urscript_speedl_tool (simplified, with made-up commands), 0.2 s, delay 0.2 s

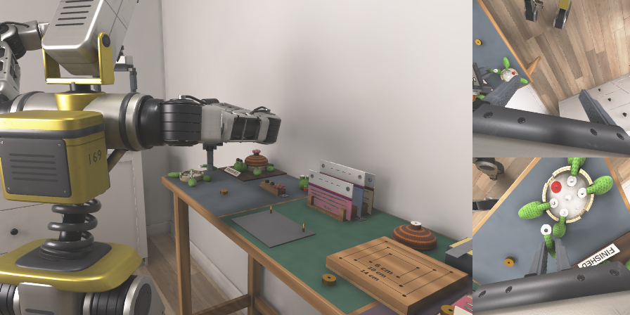R -92 322 1196, 0 100 0, -5 0 100, 16. L -386 66 1132, 0 100 0, -99 0 17, 110. Base. Camera 383, 0 23 97, 100 0 0

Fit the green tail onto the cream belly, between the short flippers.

right: speedl(in_tool([-0.013, 0.142, 0.061, 0.01, 0.00, -1.05]), a=5)
right: rq_move(234)
left: speedl(in_tool([0.000, 0.000, 0.000, 0.00, 0.00, 0.00]), a=5)
left: rq_move(0)
set_base([0.000, 0.000, 0.00])
